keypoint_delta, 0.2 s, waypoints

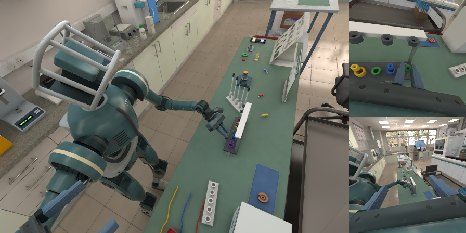R -190 321 78, 62 10 78, 78 -15 -60, 110. L 195 816 544, 61 56 -56, -67 0 -74, 16. Base. Camera 924, -9 75 65, 99 12 0

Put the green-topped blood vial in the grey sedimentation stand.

R500500500 L517505542518500516506500511 B500500500
